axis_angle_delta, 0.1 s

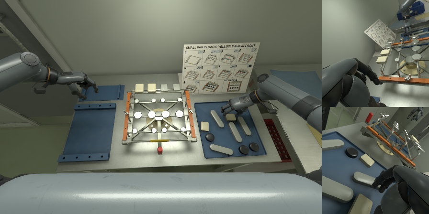R 485 -396 50, 0 1 -100, 1 100 1, 62, tips 16 7 124, 27 86 125, 6 86 124, -13 40 66. L 494 322 231, -12 -23 -97, -64 76 -11, 24, tips 17 -18 124, 26 -74 125, 6 -44 75, -13 -40 66. Base. Head 0 60. Camera 117 -1 754, 50 0 -87, 0 -100 0

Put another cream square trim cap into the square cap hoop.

right position: -0.2 -1.1 -0.6; rotation: -0.25 0.18 0.95 2.5; gripper: 6.2; thumb: 0.0 0.0 0.0; index: 0.0 0.0 0.0; middle: 0.0 0.0 0.0; ring: 0.0 0.0 0.0
left position: 0.0 0.0 0.0; thumb: 0.0 0.1 0.0; index: 0.0 0.0 0.0; middle: 0.0 0.0 0.0; ring: 0.0 -0.1 0.0
base: 0.0 0.0 0.0
head: 0.1 0.0
